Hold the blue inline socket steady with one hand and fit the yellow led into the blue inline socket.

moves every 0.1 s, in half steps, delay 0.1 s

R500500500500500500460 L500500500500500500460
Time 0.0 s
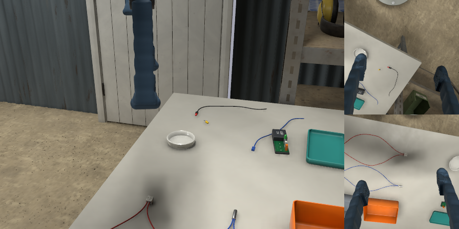C526 R489552371500600500495500600124e443491301 L475542464500600500494500600124e442498538

R502504508500494500460 L504506500498496502460
R508510518500486500460 L508514498492488506460
R518522540500468498460 L520528498484474514500
R529536566498448498460 L532546498472458522460
R541550596498424498460 L546564502462440530460
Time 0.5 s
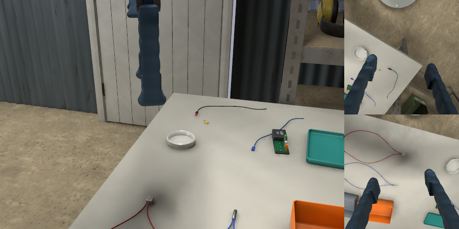C526 R491554376501600500481500598084e446493305 L477545463495600493483506598075e442502538

R553560623498406496460 L560580507452424536460
R559568639498392496460 L570590511444414541475
R564570649498386494476 L576596513440408543500
R564572653498382494500e538594656 L578598513438404545500e440620513
R566572655500380494500 L580598513438402545500e438620505
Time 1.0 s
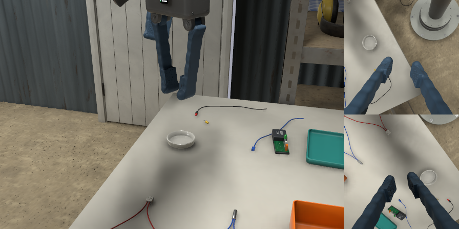C526 R502566401502600499423502564023e457507331 L490561465483586452431524568034e433523542

R564574653500380494500 L580598507438402545500e438622495
R562578653500380494500 L582600499438402545500
R555580645500386492500 L576596489440406543500
R549582635500392492500 L570590477444412541500
R537580612500404492500 L556578471452422538500
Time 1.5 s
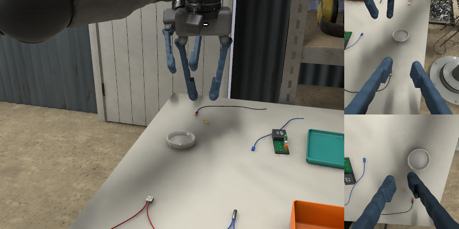C526 R514581430503600502400504491023e457521365 L505580464503557418401512505034e422545539

R525576592498418492500 L544566464458432532500
R513564566500436492500 L532548466468446524500
R506552544500454494500 L522534470476460516500
R504534524500472494500 L514518478484474510500
R502520512500484496500
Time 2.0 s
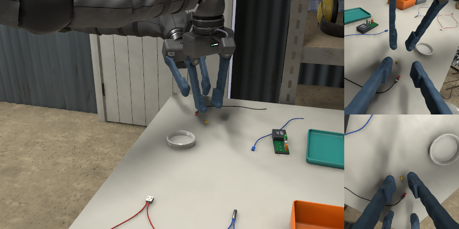C526 R517593443505600503413506451023e452523384 L511590458524540412405493470034e414559533

hold
hold
hold
hold
R500504502500502500478
R500510504
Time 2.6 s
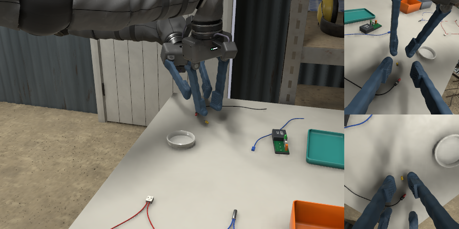C526 R517594443506600504415507448023e452524384 L512590457527539412406491468034e413560533

R498518510
R496524512502502498500
R494528516502502498500
R496530514502504498500
R498526510
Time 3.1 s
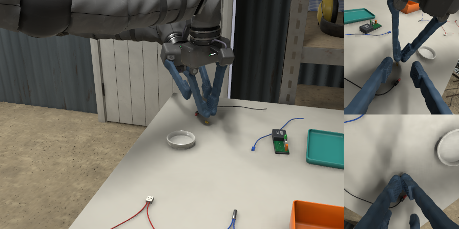C526 R516599446507600504414508449000e451525387 L512590457527539412406491468034e413560533

R498522506
R498518502
R500514500
R500512500
R500510500
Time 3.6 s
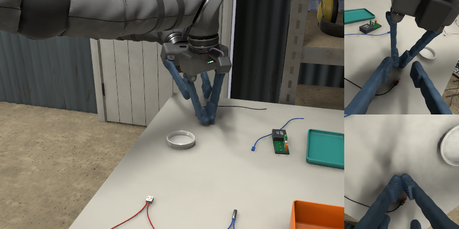C526 R516602446507600504414508450000e450526388 L512590457527539412406491468034e413560533

R500508500
R500506500
L500502500
hold
hold
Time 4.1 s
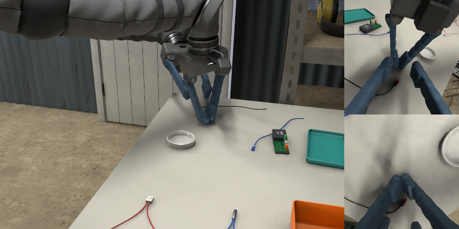C526 R516603446507600504414508450000e449526389 L511590457527539412406491468034e413560533

R496506498
R492504496
R488504492 L500502498
R482504490 L498502496
R480506488 L498502494
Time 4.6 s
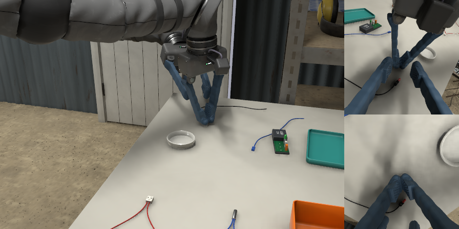C526 R515603446508600504414509450000e450528385 L511590457527539412406491468034e413560533

R478504488 L498502492
R482504488 L498504492
R486504490500500500500 L498504490500498500500
L496506490
R494502496 L496504488
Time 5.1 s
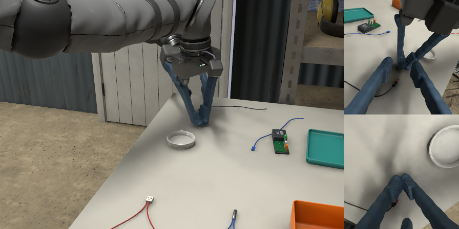C526 R512603444508600505414509450000e451531380 L511591456527539412406491467034e412561532

R496500498 L496506488500498500500
R498494498500500502516 L496506486500498500500
R502486496498500504500 L496508484
R504476494498500508500 L496508482500498500500
R508472490496500510500 L496508482500498500500
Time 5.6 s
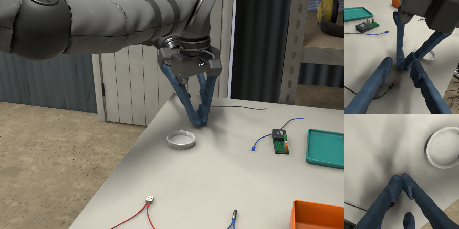C526 R512601443506600504414507450005e452530379 L510592453528539412406491466034e411562531

R510472484496500512500 L494508484
R510478486496500510500 L496506486500498500500
R508484488498500508500 L496506490
R504490492 L498502494500498500500
R502494496 L498502496
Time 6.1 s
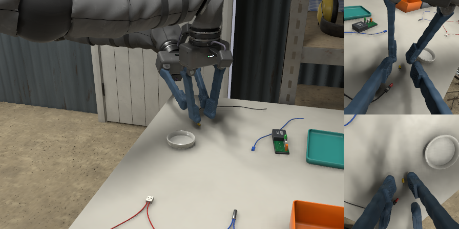C526 R513597441500600502413501450022e452526383 L509593450529539413407491465034e410563531

L500500498
hold
hold
R500500500500502500500 L496502494500504500500
R500502500 L492506488500508500500
R500504498500506500500 L488512478500512500500
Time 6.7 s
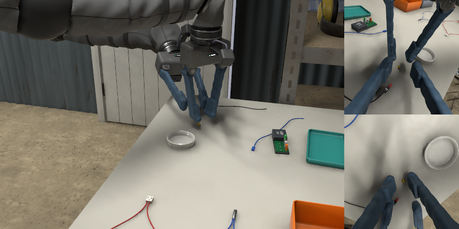C526 R513597441499600502413500451022e452525384 L509594449528539412406491466034e411564530

R498506498500508502500 L484514472500514500500
R498506496500510500500 L482516470500516500500
R496508496500512500500 L482516474500516500500
R496508496500514500500 L486516480
R496508496500514500500 L488514486
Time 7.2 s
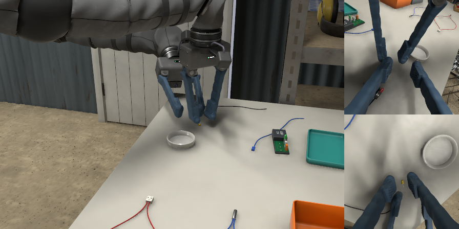C526 R513598440499600502410500457022e452526383 L506597444520539410404491475034e414564528

R498508496500514500500 L490512492
R498508496500514500500e502498492 L492510496
R498508496500514500500 L494508496
R498508496500512500500 L494508496
R496506496500512500500 L496508498
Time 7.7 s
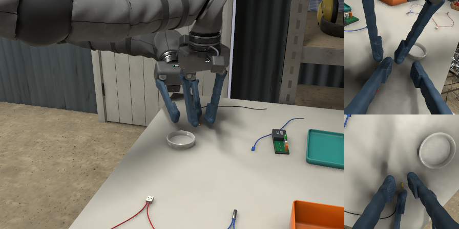C526 R512600439500600502406500465022e452527381 L504599443519539410403491476034e413565527

R498506496500510500500 L498510498
R498504498 L500512500
R500504498500504500500 L500512500
L500512500
L500512500
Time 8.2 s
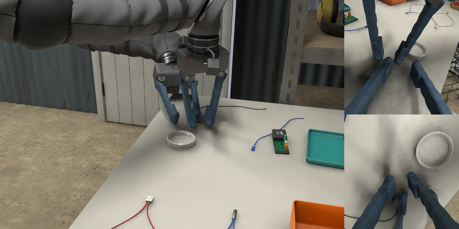C526 R512601439500600502405500470022e452528380 L504599443519538410403492476034e413565527

hold
hold
hold
hold
hold
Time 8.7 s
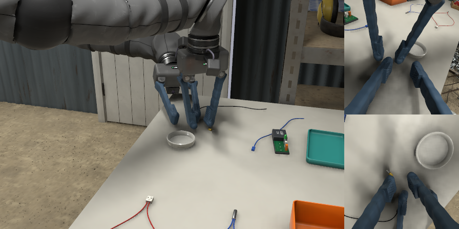C526 R512601439500600502405500470022e452528380 L504599443519538410403492476034e412565527

R500498500500514502500 L502494506500502502500e506498498
R502496500500532502500 L508482514500504502500e514490502
R506492500500560502500 L520474524500508502500e528482500
R508492498500588500500 L532470528500510502500
R512494496500616502500 L542476528500510500500
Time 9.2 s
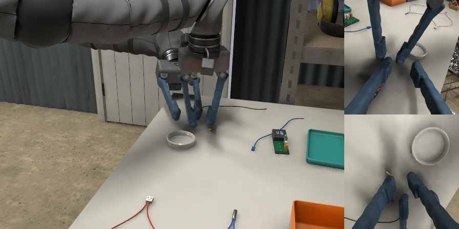C526 R513600439499600502400500495022e452527380 L506597446516539409403491479034e416563527

R516496494502636502500 L548482526500510500500
R516498494502648502500 L546486522500510500500
R516498496502652502500 L540488518502508500500
R514498496500654502500 L530488514502506500500
R510498498502656502500e504490500 L520492510502504500500
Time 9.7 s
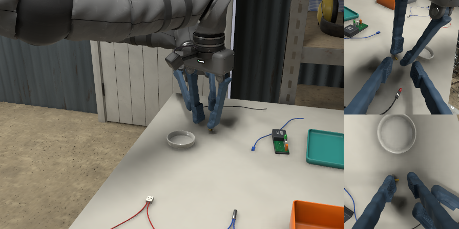C526 R515599438501600503430498571022e453526380 L514594450511539408402491485034e424559525

R508498498502656502500
R506500496502654502500 L506498504500502500500
R504498496502644502500
R502500500500630502500
R500500500500604502500
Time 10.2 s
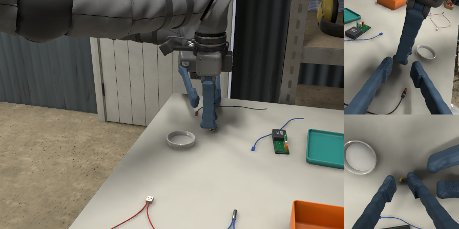C526 R517599437503600503524497597022e453525380 L516593451509539408401491487034e428557524

R500500500500576500500
R500500500500546500500
hold
hold
hold
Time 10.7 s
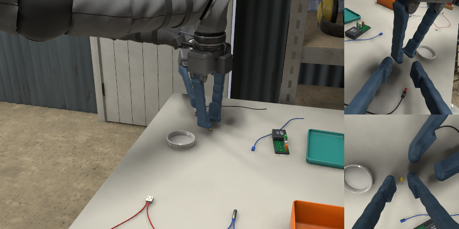C526 R517599437503600502562497579022e453525381 L516593451509539408401491487034e428557524

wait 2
R502504498500500500478
R504508496500502500500
R506512494500504500500
R508514494
R506514496500504500500
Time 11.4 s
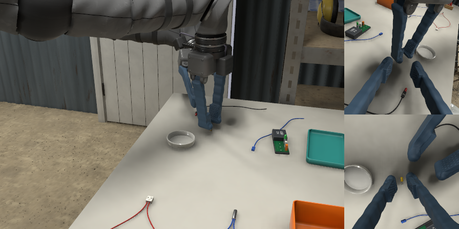C526 R517600437503600501563497578000e453525382 L516593451509539408401491487034e428557524

R504514498500504500500
R502514500
R500514500
R500510498
R498506496500498500500
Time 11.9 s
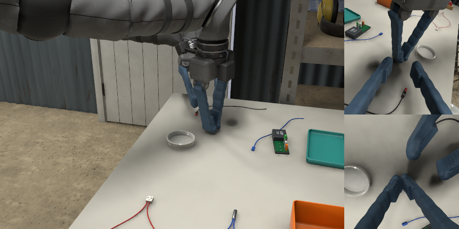C526 R518603436503600501565497576000e452525384 L516593451509539408401491487034e428557524

R498504496500486500500
R498504496500468500500
R498504498498436498500
R498504498498404498500
R500504498496376498500e500498498
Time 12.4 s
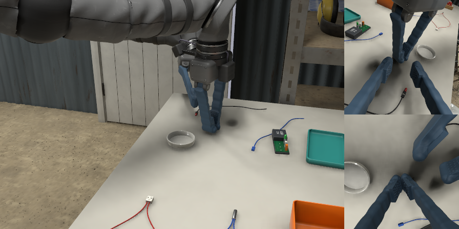C526 R518603436503600502553497584000e452526382 L516593451509539408401491487034e428557524

R500504498496360498500
R500506498496352498500
R500506498494348498500
R500506498494348498500
R500506498494346496500
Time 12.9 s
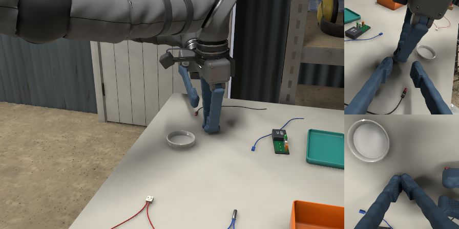C526 R518603436503600502459499591000e452526382 L516593451509539408401491487034e428557524

R498506498496346496500
R498506498496346498500
R498506498496352498500e500498500
R500506498496364498500
R500506498496390498500 L500500498
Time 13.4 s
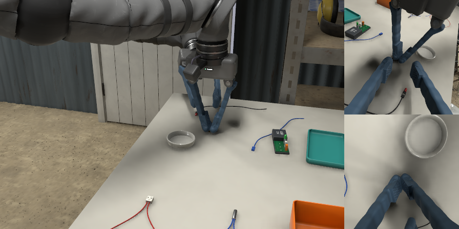C526 R518603436503600502401503513000e452526382 L516593451509539408401491487034e428557524

R500506500498418498500 L500502496
R500506500498450498500 L500502492
R500504500 L502502488
R500500500 L502502486
R498496500500498502516 L504502482
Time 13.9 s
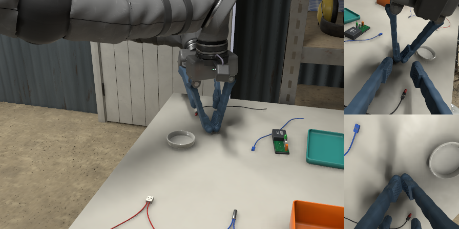C526 R518603436503600502405504469000e452526382 L516593450509539408401491487034e428557523

R500488496500506502500 L504502478
R500478492500512504500 L504502476
R502474486500518504500 L504504474
R504476480502522506500 L504504474
R504480480502520504500 L502504476
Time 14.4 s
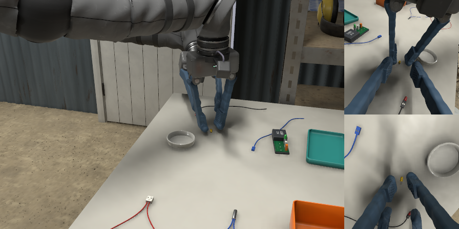C526 R518600435502600501403502474022e453525381 L517594445509539408401491487034e429558521

R504486482502516504500 L502502480
R502490490500510502500
hold
hold
L500500498
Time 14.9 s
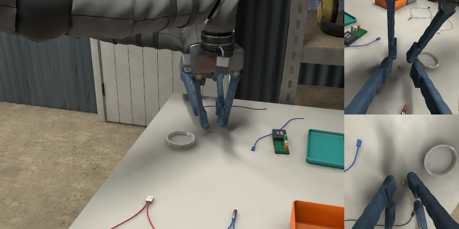C526 R519597432500600502401500483022e454524379 L517594442509539408401491487034e430558519

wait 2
R500506502500502500492 L498502496
R500512504 L494502494
R500520506500504500500 L490504486
R500524506500504500500 L484504482
R500524504500504500500 L482504478
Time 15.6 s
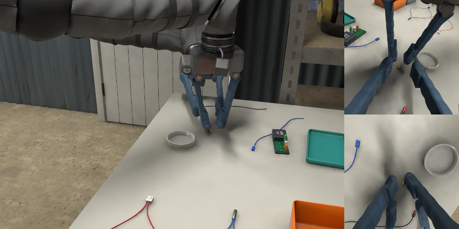C526 R519599433500600502401500484014e453525381 L516594441509539408401491487034e429559519

R500520502500504500500 L480504476
R500518502 L482508478
R500514502 L484512480
R500512502 L488514486
R502510500 L494512492
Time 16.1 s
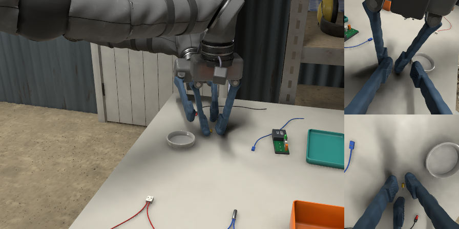C526 R518603433499600502401500486014e452525383 L513596437509539408401491487034e427561519

hold
hold
hold
hold
L500504500
L500508500
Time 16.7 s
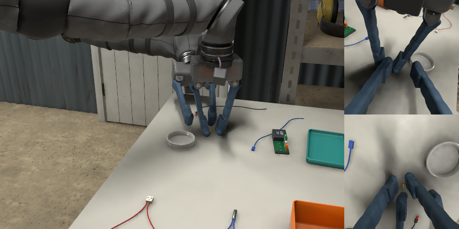C526 R518603433500600502401500486014e452525384 L512597436509539408401491487034e426562519

L500512500
L502514500
L502516500
L500516500
L500512500
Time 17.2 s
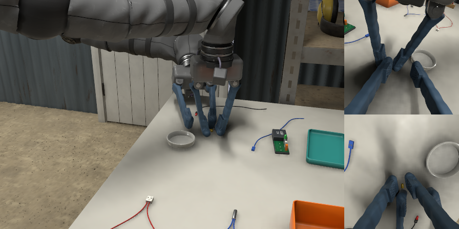C526 R518603433500600502401500486014e452525384 L512599436509539408401491487034e427562518

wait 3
R500508500500500500493
R500508500500500500493
R500508500500500500493
hold
hold
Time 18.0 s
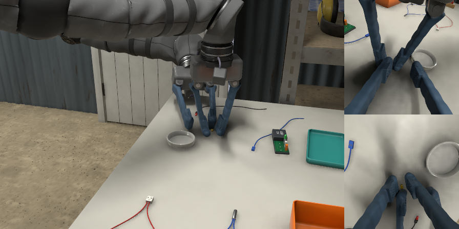C526 R519603433500600501401500487013e452525384 L512599436509538408401492487034e426563518

R500508500502500500495
hold
hold
hold
hold
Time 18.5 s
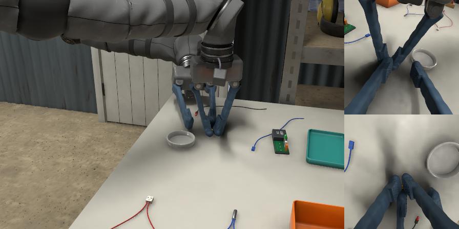C526 R519603433500600502401500487003e452525384 L512599436509538408401492487034e426563518

R500504500 L500504500
R500502500 L500498500
R500500500 L500496500
R500498500 L500494500
R500496500 L500492500
R498494500 L500490502
R498494500 L500486508
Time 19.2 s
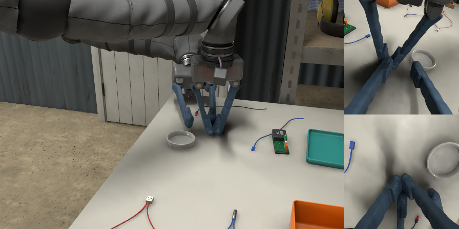C526 R519603433500600502401500487000e452526383 L512599436509539408401491487034e426562519

R498490500 L500480516
R500490500 L500478522
L498482522
hold
hold
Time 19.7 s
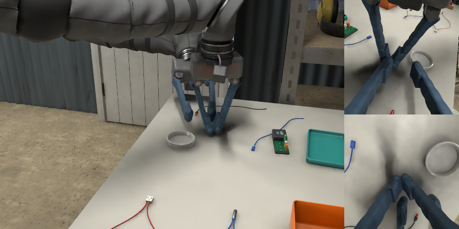C526 R519601433500600502401500487000e452525382 L512596439509539408401491486034e426561521

R500498500
hold
hold
R500500500500500500522 L500500500
hold
hold
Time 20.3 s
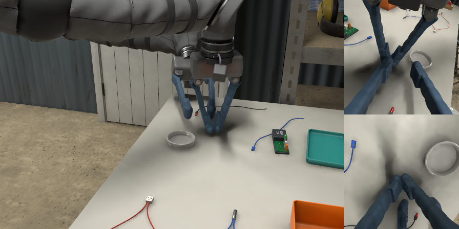C526 R519601433500600502401500487000e452525382 L512595440509539408401491487034e426561522

hold
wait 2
R500498500500498500492 L500500498
R500498500498496500500 L500502496
R500502500498494500500 L500502490
R500506500498494500500 L500502486
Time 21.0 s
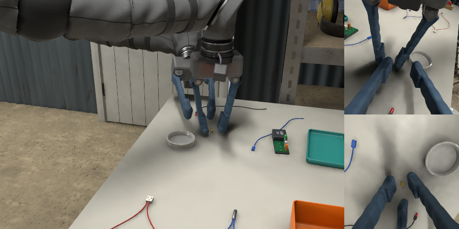C526 R519601433500600502401500486022e452525382 L512595439509539408401491487034e426561521

R500508500498494500500 L500502484
R500508500 L502504484
R500510500498496500500 L500508486
R500512500 L500512490
R500512500 L500510494
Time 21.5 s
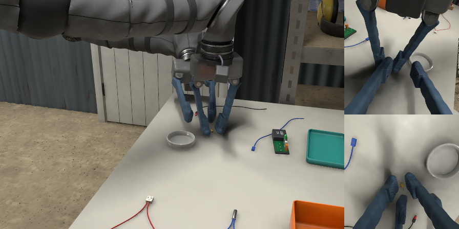C526 R519603433500600501402500482014e452525385 L512596436509539408401491487034e426561520

R500510502 L500508498
hold
L500504500
R500508500
hold
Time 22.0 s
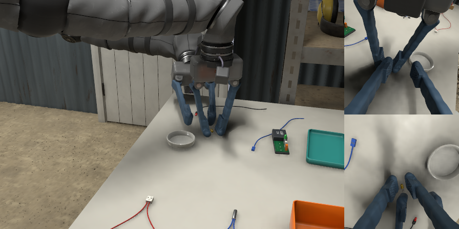C526 R519603433500600500402500482014e451525386 L512597436509539408401491487034e426562519

hold
L502504500
L502508500
L502512500
L500514500
L500516500
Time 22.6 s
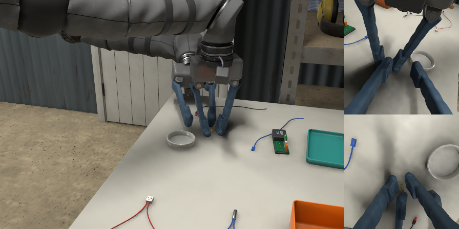C526 R519603433500600500402500482014e451525385 L512598436509539408401491487034e426562519

L500516500
hold
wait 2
R500508502
R498508502500500500493
R498508502500500500493
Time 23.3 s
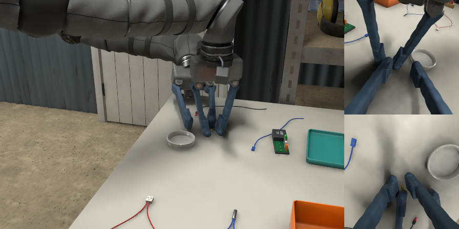C526 R519603433500600500402500482014e451525386 L512599436509538408401492487034e426562518

R498508502502500500493
R498508502502500500495
hold
hold
hold
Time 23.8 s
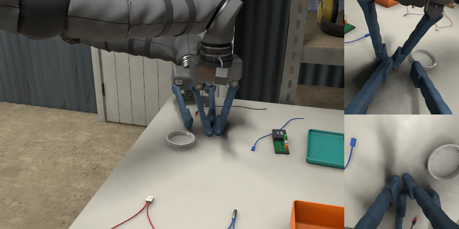C526 R519603433500600501402501482003e452525384 L512599436509538408401492487034e426562518

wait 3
R498504500 L500504500
R498502500 L500498500
R498500500 L500496500
R498498500 L500494500
R500496500 L500492502
R500494500 L500490504
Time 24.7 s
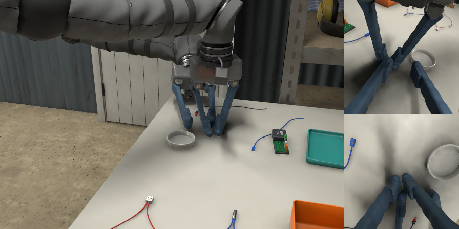C526 R518603433500600501402500482003e452526384 L512599436509539408401491487034e426562519

R500492502 L500484510
R500490502 L498482516
R500490500 L498480520
R500490500 L498482520
L498486516
